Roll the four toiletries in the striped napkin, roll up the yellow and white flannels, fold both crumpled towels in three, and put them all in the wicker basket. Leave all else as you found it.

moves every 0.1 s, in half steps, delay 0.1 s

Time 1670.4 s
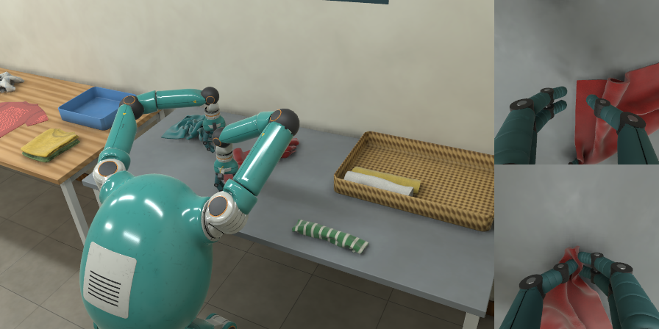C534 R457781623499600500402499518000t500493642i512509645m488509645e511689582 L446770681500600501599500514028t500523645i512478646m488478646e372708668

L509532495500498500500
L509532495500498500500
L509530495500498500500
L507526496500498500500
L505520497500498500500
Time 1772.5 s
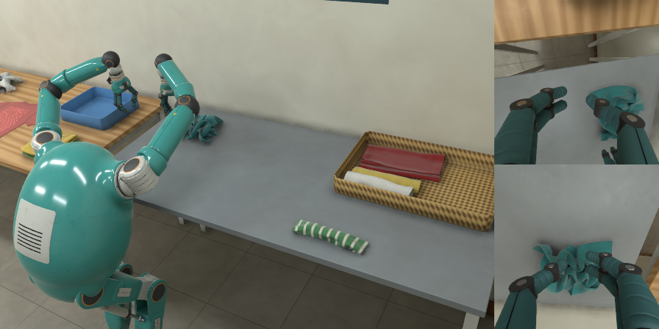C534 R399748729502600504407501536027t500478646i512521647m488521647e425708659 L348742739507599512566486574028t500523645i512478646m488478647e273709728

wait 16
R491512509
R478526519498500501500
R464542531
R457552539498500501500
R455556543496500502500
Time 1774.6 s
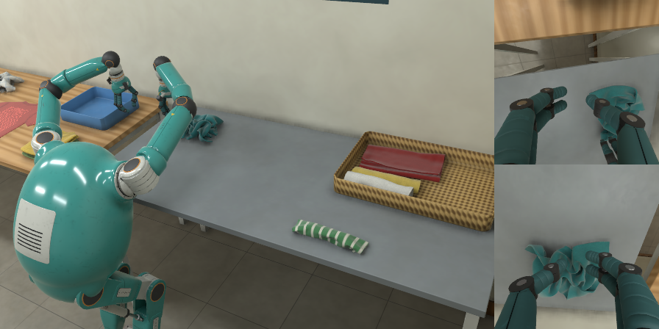C534 R393755733502600503407501536027t500478646i512521647m488521647e417713664 L348742739507599512566487574028t500523645i512478646m488478647e273709728

R452558542
R452558542498500501500
R457558542498500501500
R466552534
R478544523500500500500
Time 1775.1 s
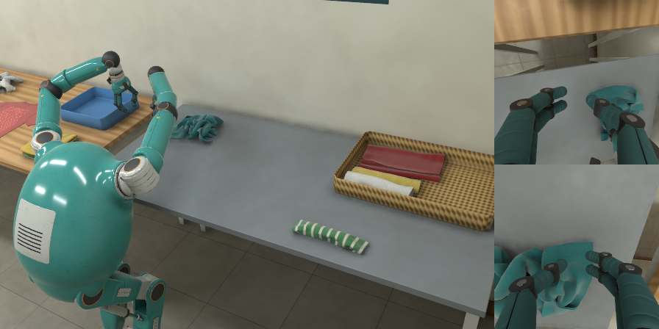C534 R381771744500600500407500536027t500478646i512521647m488521647e393722671 L348742739507599512566487574028t500523645i512478646m488478647e273709728

R491538512
R494532506
R499520503
hold
hold
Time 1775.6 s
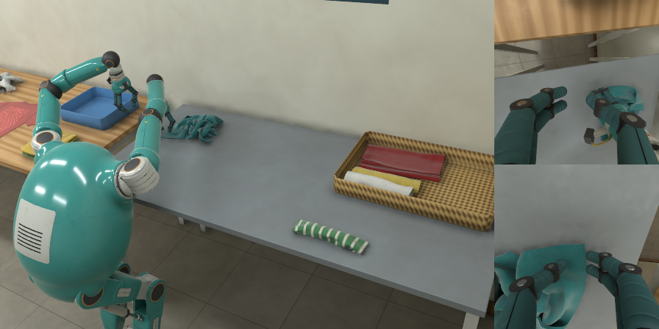C534 R379779746500600500407500536027t500478646i512521647m488521647e385725672 L348742739507599512566487574028t500523645i512478646m488478647e273709728

R499504503502502499500e513502500
R499510503504502498500e535500502
R499516503505500497500e547502502
R496520502506500499500
R496520502506500499500
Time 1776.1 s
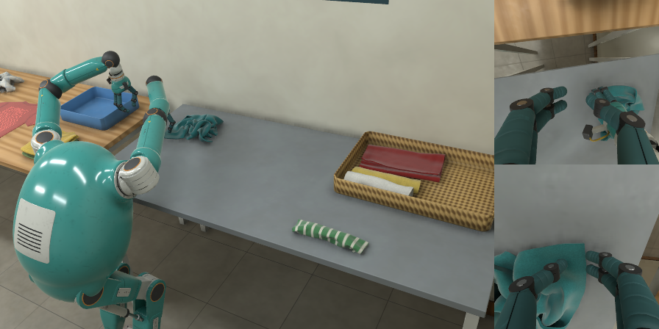C534 R379781747502600503407501536027t500478646i512521647m488521647e394726672 L348742739507599512566487574028t500523645i512478646m488478647e273709728

R497512504505500497500
R498508501
hold
hold
Rt500499500
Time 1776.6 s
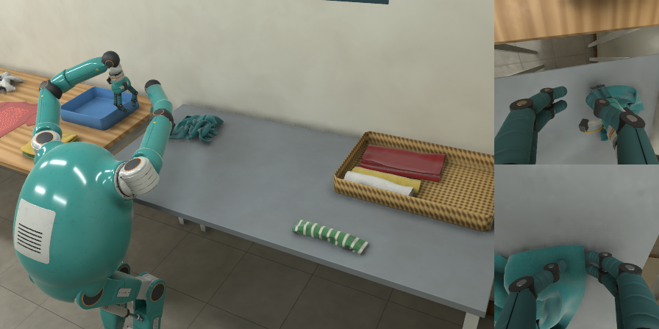C534 R378783747503600506407501536027t500477646i512521647m488521647e396727671 L348742739507599512566486574028t500523645i512478646m488478647e273709728

hold
Rt500502499i500498499m500498499
R500504500t500508498i500494498m500494498
R500506500t500503499i500497499m500497499
R498506501t500509497i500493498m500493498
R498506501t500513495i500489497m500489497
Rt500512496i500491497m500490497
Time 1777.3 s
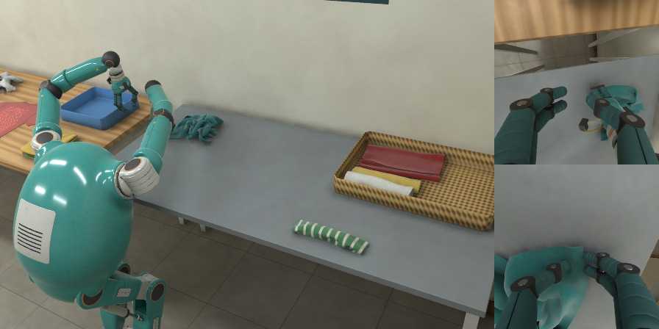C534 R378784747503600505407501536005t500489641i512512644m488512644e396727672 L348742739507599512566486574028t500523645i512478646m488478647e273709728

R501504502t500506499i500495499m500494499
R501504502t500499502i500499501m500499501
R500506500t500497502i500501501m500501501
Rt500496502i500501501m500501501
Rt500496503i500502502m500502501
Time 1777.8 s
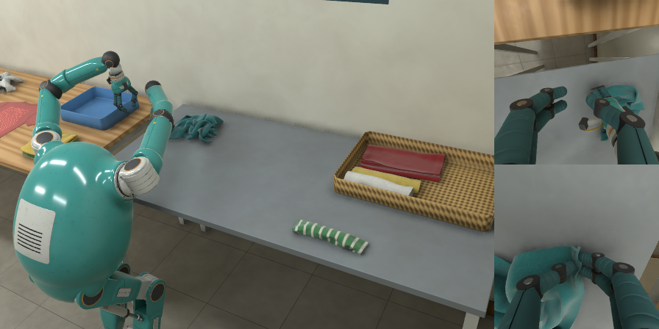C534 R378784747503600506407501536002t500491642i512510644m488511645e396727672 L348742739507599512566486574028t500523645i512478646m488478647e273709728

R500508500t500495503i500503502
Rt500495503m500502501
Rt500493503i500505502m500503501
Rt500492503i500507502m500504501
R500508500t500491503m500504501
Rt500491504i500508503m500504501
Rt500490504i500508503
R501508502t500496502i500502501m500499500
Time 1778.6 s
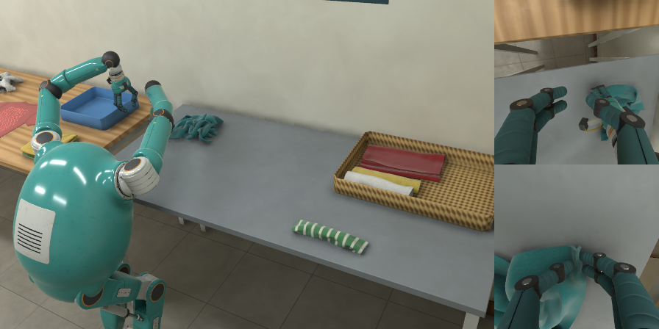C534 R378784747503600506407501536010t500487643i512513645m488516647e396727672 L348742739507599512566486574028t500523645i512478646m488478647e273709728

Rt500501500i500498500m500495499
Rt500505498i500495498m500492497
R502508499t500506498
Rt500510496i500491497m500491496
Rt500513495i500490496m500490496
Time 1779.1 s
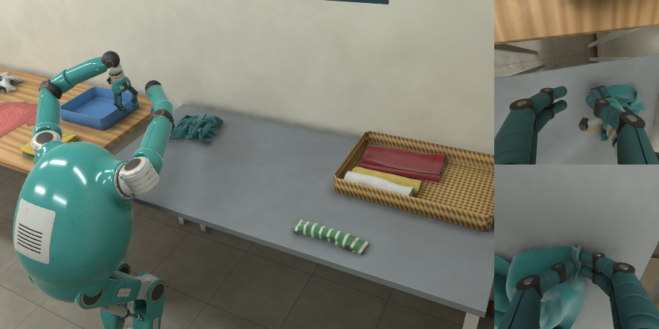C534 R378784747503600506407501536001t500491642i512510644m488510644e396727672 L348742739507599512566486574028t500523645i512478646m488478647e273709728

R498506501t500515493i500487495m500487495
Rt500516492i500487495m500486495
Ri500486494m500486494
R498508501t500516492
Rm500486494
hold
hold
Rt500517491i500486494
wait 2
R500506500
hold
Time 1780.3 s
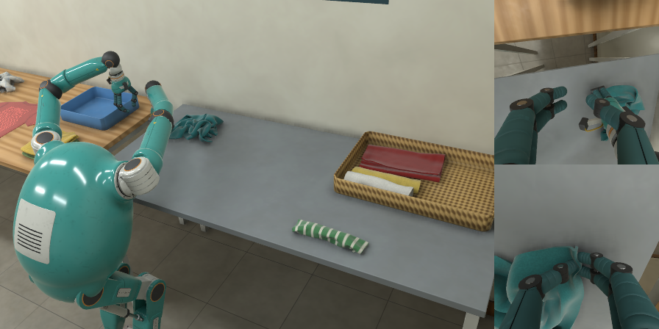C534 R378784747503600506407501537000t500493642i512508644m488508645e396727672 L348742739507599512566486574028t500523645i512478646m488478647e273709728

hold
hold
R498502496
R496496493
R493486488m500485493
R492480481
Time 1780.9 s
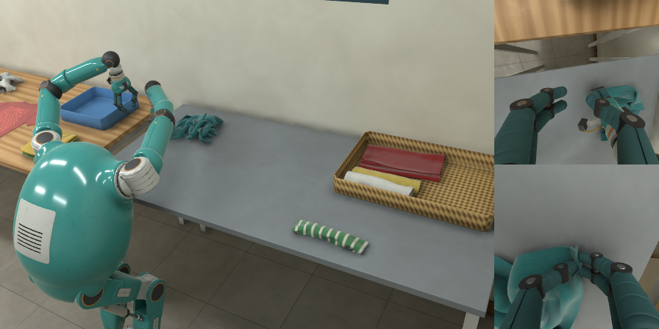C534 R378784746503600506407501537000t500493642i512508644m488508645e399726671 L348742739507599512566487574028t500523645i512478646m488478647e273709728

R491480475
R488486470499500503500
R482490458496498502500
R477490444496498502500
R473492437496498502500
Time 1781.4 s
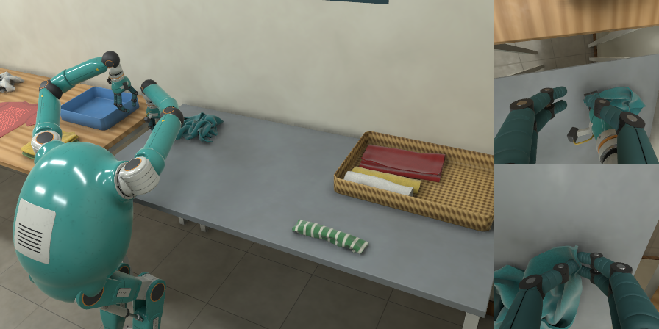C534 R374780737503600505407501536000t500493642i512508644m488508645e411724668 L348742739507599512566486574028t500523645i512478646m488478647e273709728

R474494435496496502500e542486484
R472496436495496503500
R473496437
R473498437496498502500
R475496436496498502500i500485493
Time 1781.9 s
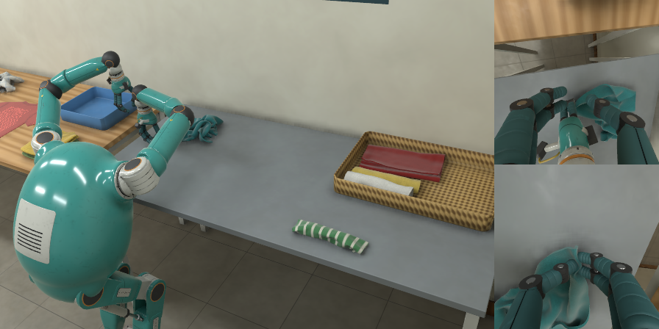C534 R366778720501600503406500534000t500493642i512508644m488508645e420721665 L348742739507599512566486574028t500523645i512478646m488478647e273709728

R478496434496496500500
R484498433496496500500
R489500433496490502500e526492486
R495500432498484501500
R501498431498480501500
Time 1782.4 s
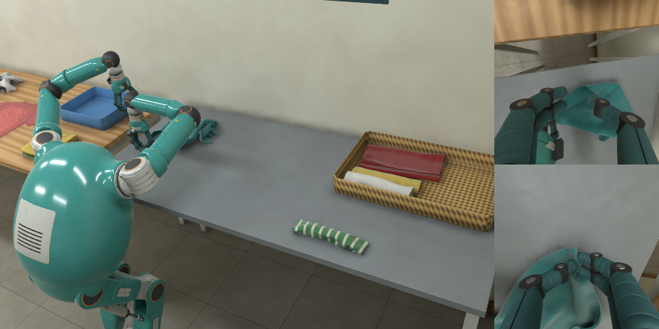C534 R362777703500600501404500528000t500493642i512508644m488508645e427720661 L348742739507599512566487574028t500523645i512478646m488478647e273709728

R506500431498478501500
R511502433497478499500
R517500434499478498500
R525500437500476500500
R531502440498474501500
